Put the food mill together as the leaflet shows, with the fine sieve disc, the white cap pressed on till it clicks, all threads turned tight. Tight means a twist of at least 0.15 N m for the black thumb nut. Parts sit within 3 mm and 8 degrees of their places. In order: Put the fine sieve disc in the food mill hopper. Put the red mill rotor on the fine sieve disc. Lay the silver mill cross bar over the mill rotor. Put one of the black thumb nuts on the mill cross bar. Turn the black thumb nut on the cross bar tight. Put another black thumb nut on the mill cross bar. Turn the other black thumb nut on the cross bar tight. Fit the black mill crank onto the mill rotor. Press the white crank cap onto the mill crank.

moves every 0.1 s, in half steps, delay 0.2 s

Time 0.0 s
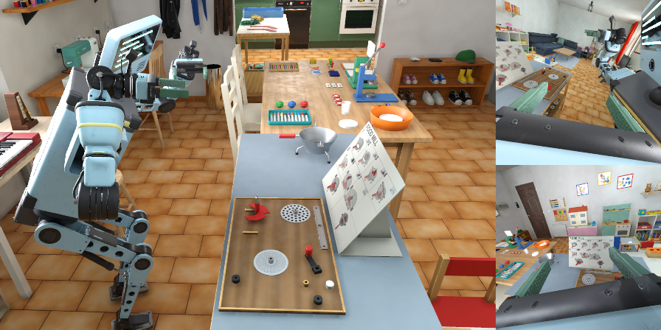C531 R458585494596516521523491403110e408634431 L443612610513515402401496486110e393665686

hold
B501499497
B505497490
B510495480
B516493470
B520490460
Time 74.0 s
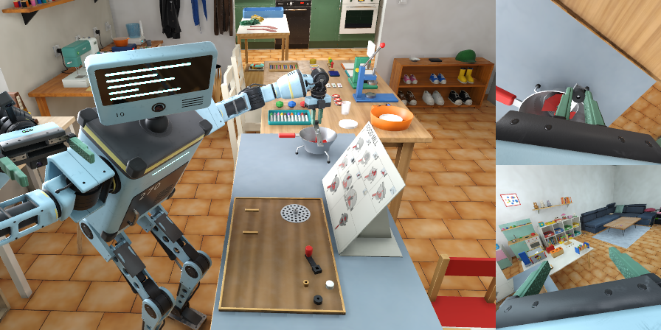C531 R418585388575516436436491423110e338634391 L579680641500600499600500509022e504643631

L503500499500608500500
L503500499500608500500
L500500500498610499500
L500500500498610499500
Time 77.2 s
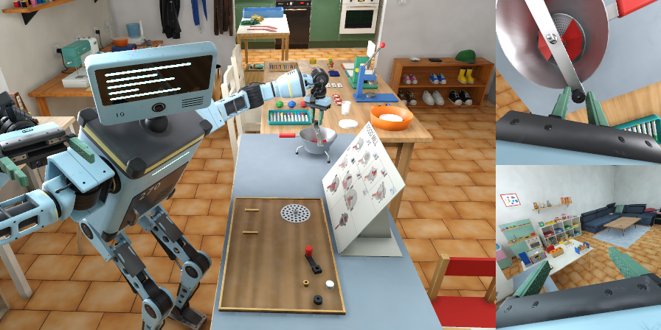C531 R418585388575516436436491423110e338634391 L579680641501600500411500546029e504643631

L500500500500392500500
L500500500500390500500
L500500500500390500500
L500500500500392500500
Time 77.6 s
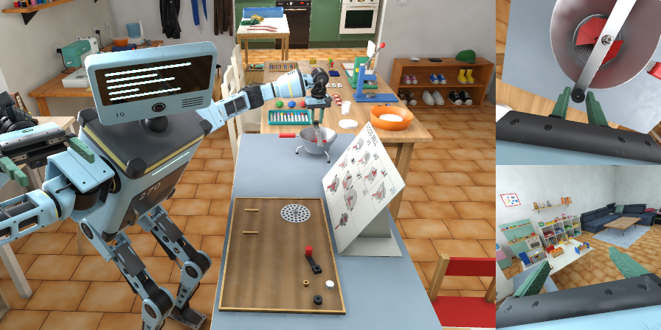C531 R418585388575516436436491423110e338634391 L579680641500600500406500465029e504643631

L500500500500392500500
L500500500500390500500
L500500500500392500500
L500500500500392500500
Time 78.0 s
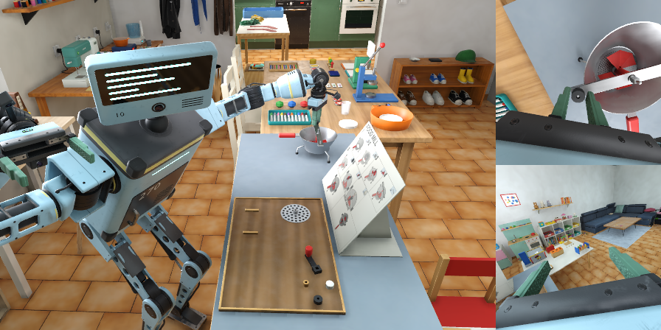C531 R418585388575516436436491423110e338634391 L579680641500600500464500407029e504644631

L500500500500392500500
L500500500500392500500
L500500500500390500500
L500500500499390502500
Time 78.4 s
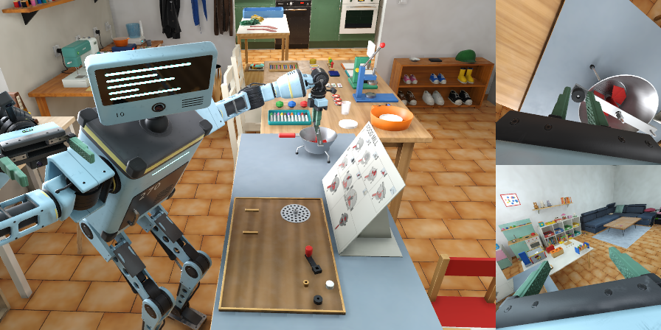C531 R418585388575516436436491423110e338634391 L579680641500600500544499410029e504643631

L500500500499392502500
L501502498500392500500
L500500500502390501500
L500498500500390500500
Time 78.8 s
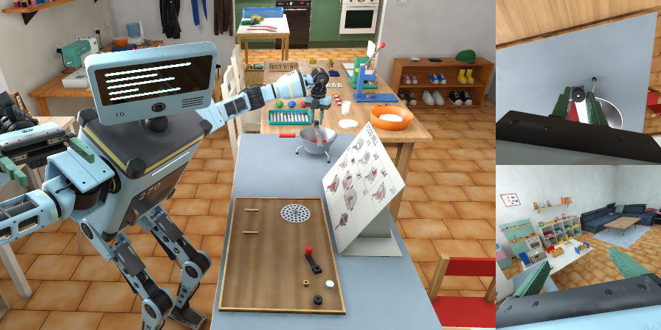C531 R418585388575516436436491423110e338634391 L579680641500600499596499473029e504644631

L501500498500392500500
L500500500500392500500
L500500500499392502500
L499500502499390502500
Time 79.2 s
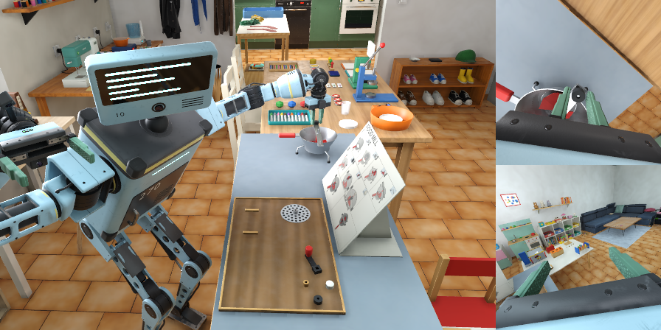C531 R418585388575516436436491423110e338634391 L579680641501600500585500553029e504643631

L501502498500398500500
L498500499500436500500
L500498500500478500500
hold
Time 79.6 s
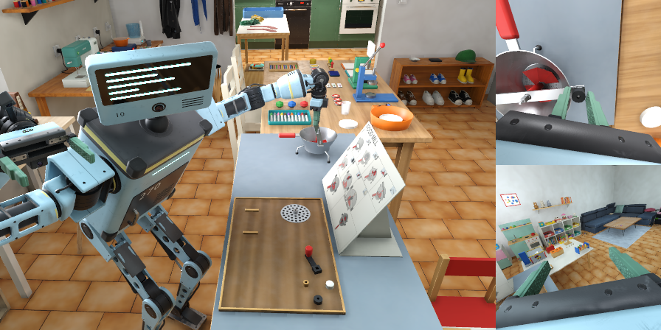C531 R418585388575516436436491423110e338634391 L579680641501600500524500597029e504643631

hold
hold
L499502502500500500489
L501502503
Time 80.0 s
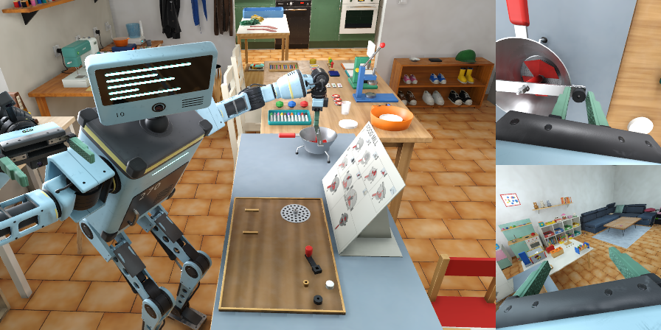C531 R418585388575516436436491423110e338634391 L579680641501600499520500598029e505645631

L502500501
hold
L500500500500508500500
L500500500500544500493
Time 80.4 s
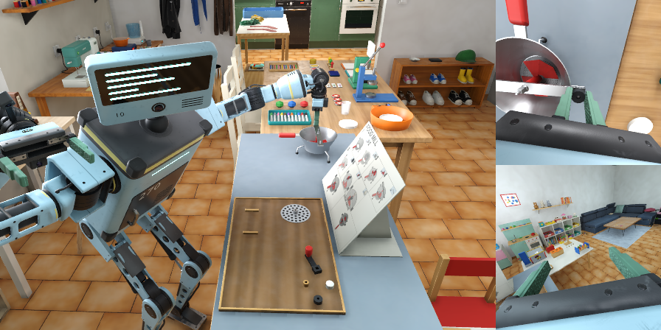C531 R418585388575516436436491423110e338634391 L579680641501600499520500598023e505645630

L500500500500580500504
L500500500500596500500
L500500500500598500500
L500500500498600499500
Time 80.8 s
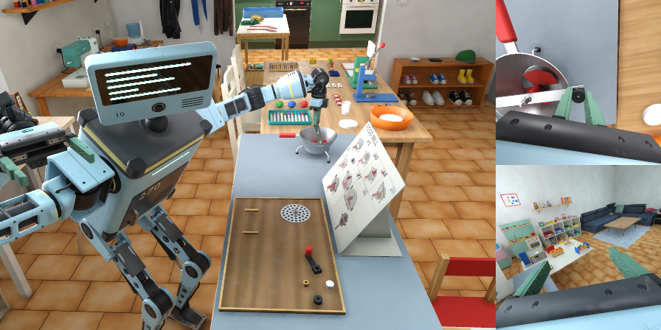C531 R417585388575516436436491423110e338634391 L579680641500600499558500582023e505645630

L500500500498598499500
L500500500500598500500
L500500500500600500500
L500500500501600498500
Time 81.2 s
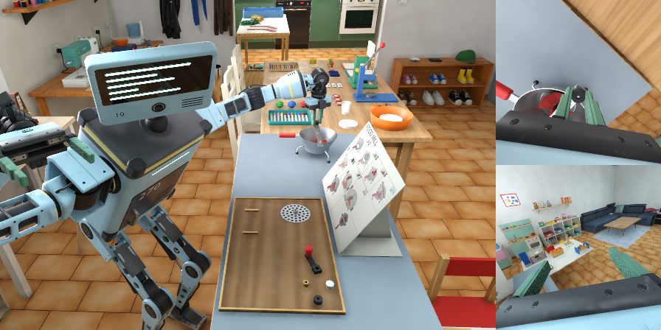C531 R417585388575516436436491423110e338634391 L579680641500600499596500529023e505645630

L500500500499598497500
L500500500498600499500
L500500500500600500500
L500500500500598500500
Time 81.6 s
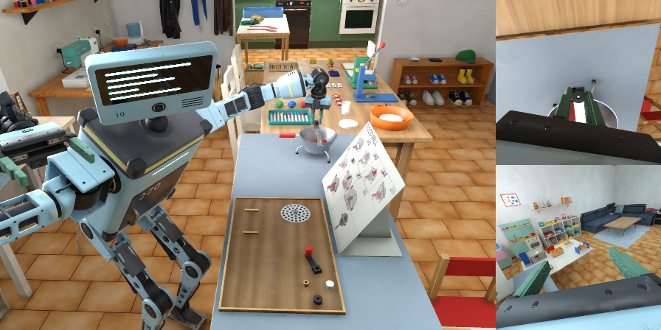C531 R418585388575516436436491423110e338634391 L579681641500600499585499447023e505644631

L500500500500598500500
L502500501500600500500
L503500499500594500500
L501500498498558499500
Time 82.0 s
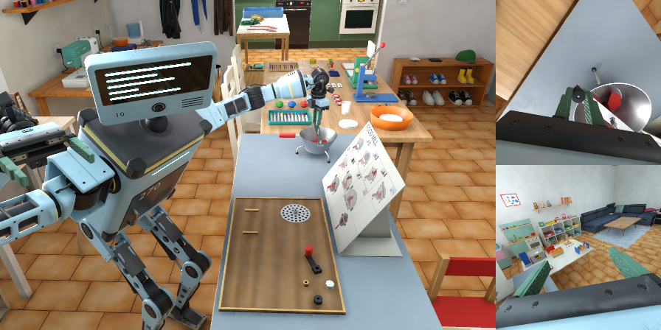C531 R417585388575516436436491423110e338634391 L579681641500600500534500406022e505644630

hold
hold
L500500500500502500500
L500500500500508500500
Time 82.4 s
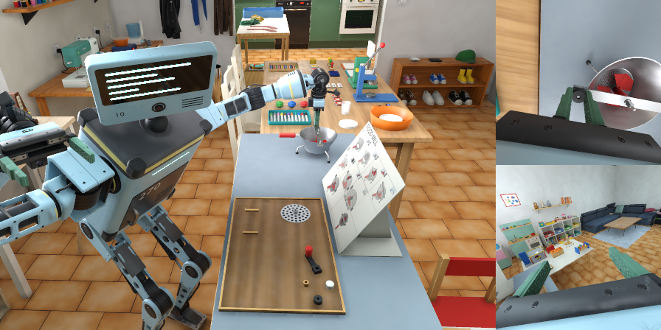C531 R418585388575516436436491423110e338634391 L579681641500600500491500400022e505645630

L500500500500540500500
L500500500500570500500
L500500500500552500500
hold
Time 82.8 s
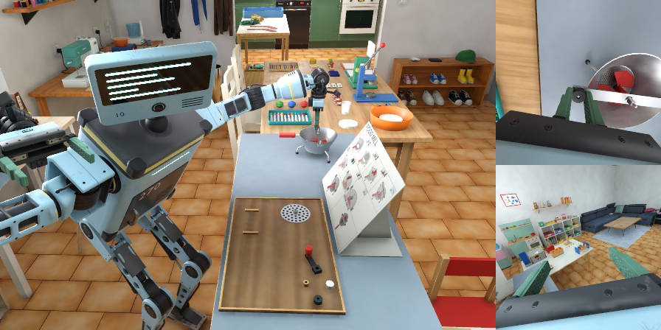C531 R417585388575516436436491423110e338634391 L579681641500600500471500404023e505645630

hold
hold
hold
L501498498
hold
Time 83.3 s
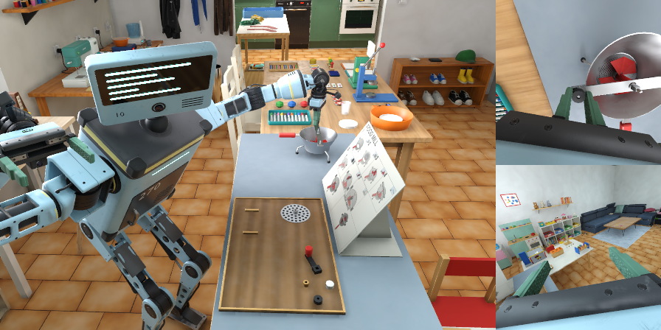C531 R418585388575516436436491423110e338634391 L579681641500600500457500410023e505645630

hold
L501498498498546499500
L501498498498590499500
L498498499500602500500
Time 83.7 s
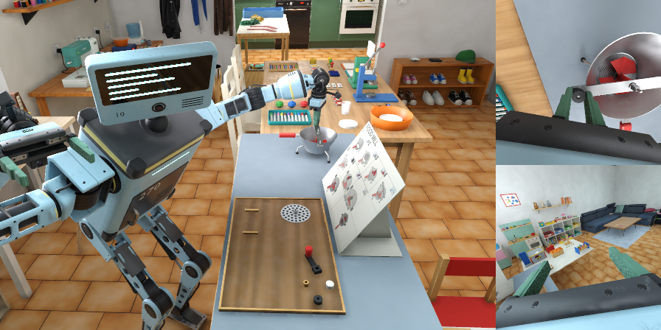C531 R418585388575516436436491423110e338634391 L579680641500600500445500417023e505645630

L498498499500596500500
L497498501500562500500
L498500499500522500510
L498500499
